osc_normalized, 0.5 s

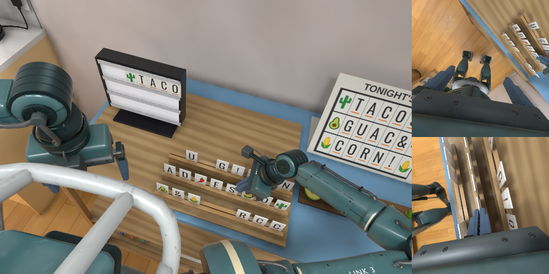R 341 -359 100, 23 39 -89, 85 -52 0, 2. L 289 -7 380, 0 0 -100, 0 -100 0, 110. Base. Camera 15 -125 832, 57 -19 -80, -24 -97 7

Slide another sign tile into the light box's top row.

[0.016, -0.002, 0.144, 0.000, 0.000, 0.000, 1.00, 0.000, 0.000, 0.000, 0.000, 0.000, 0.000, -1.00, 0.000, 0.000, 0.000]
